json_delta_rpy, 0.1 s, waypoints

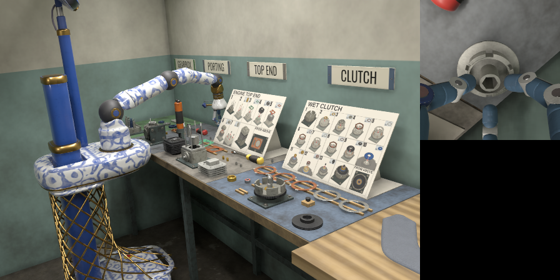R 717 113 57, 8 0 -100, 98 21 8, 36, tips 0 -26 147, 22 13 147, -22 13 147. Base. Camera -442 -1782 580, 47 84 -27, 86 -51 -8

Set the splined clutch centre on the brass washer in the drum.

{"arm": {"position": {"x": 0.9, "y": 0.8, "z": -6.4}, "rotation": {"roll": 0.0, "pitch": 0.0, "yaw": 1.0}, "thumb": {"thumb_x": 0.0, "thumb_y": -0.7, "thumb_z": 0.0}, "index": {"index_x": -0.3, "index_y": 0.1, "index_z": 0.7}, "middle": {"middle_x": 0.3, "middle_y": -0.3, "middle_z": -0.1}}, "base": {"forward": 0.1, "left": 0.0, "turn_left": 0.0}}
